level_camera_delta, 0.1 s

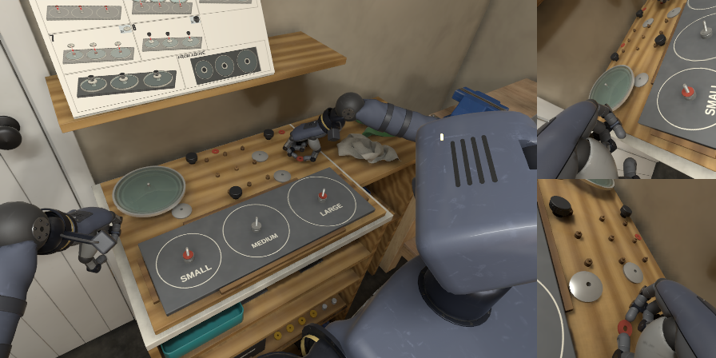R 126 636 775, 0 100 0, -95 0 31, 8, tips 18 30 107, 18 62 108, 7 43 67, -10 40 59, -21 40 54. L -273 550 372, 0 100 0, -14 0 -99, 15, tips 17 -26 107, 17 -68 108, 7 -43 74, -10 -40 66, -21 -39 60. Base. Camera 671, 4 68 73, 100 -5 0

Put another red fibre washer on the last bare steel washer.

R477491451500500500492t500504497i501495498m500500498r500501498l500501498 L500500500500500500499t500499500i500500500m500500499r500500499l500500500 B500500500
